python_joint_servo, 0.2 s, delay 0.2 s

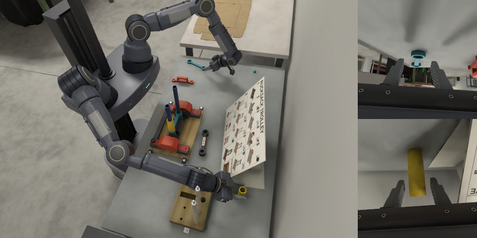R joints 30 109 89 38 89 -28 -36, 793 -146 68, 71 42 -57, -51 86 0, 47. L joints 48 71 14 70 -59 85 -5, 289 489 41, -76 9 -64, -12 -99 0, 50. Torso joints 587. Base. Camera 855 -544 1095, -39 46 -80, 84 54 -10
right.servo_j([0.525, 1.901, 1.550, 0.658, 1.548, -0.483, -0.631])
right.gripper.move(0.047)
left.servo_j([0.834, 1.241, 0.246, 1.227, -1.030, 1.489, -0.093])
left.gripper.move(0.050)
torso.move(0.587)
base.move(0.000, 0.000, 0.000)

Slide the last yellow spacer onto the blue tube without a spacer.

right.servo_j([0.517, 1.904, 1.554, 0.646, 1.553, -0.480, -0.646])
right.gripper.move(0.007)
